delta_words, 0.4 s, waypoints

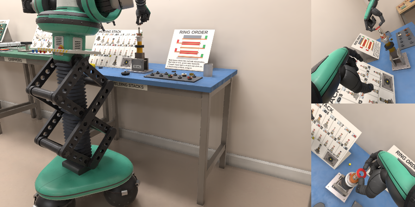R -100 3 1669, -13 99 4, 30 0 95, 14, tips 17 27 107, 18 65 108, 6 45 64, -10 41 57, -22 41 52. L -323 10 1818, 42 91 -6, -90 42 12, 47, tips 15 -4 125, 15 -90 125, 7 -43 74, -10 -40 66, -22 -39 60. Base. Camera 1049, 0 30 95, 100 1 0

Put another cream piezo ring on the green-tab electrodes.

R down 11 away 1 tipaway 1 close 14t500502498i501495498m500500500r500500500l500500500 L right 0 open 1t500500500i500500500m500500500r500500500l501500499 B500500500
